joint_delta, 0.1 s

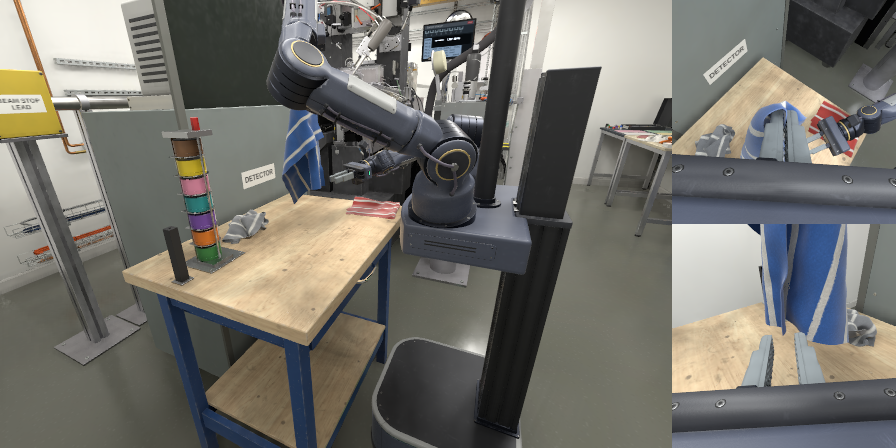R joints 68 84 64 126 16 -2 -127, 446 -42 992, 50 86 -14, 86 -50 0, 21. L joints 28 52 111 81 -66 82 5, 495 36 1340, 40 -62 -67, -84 -54 0, 2. Torso joints 586. Base. Camera -31 907 1247, 42 -83 -37, -90 -44 -3

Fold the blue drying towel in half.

R488509500496498489501503 L500500500499500500499498 B500500500
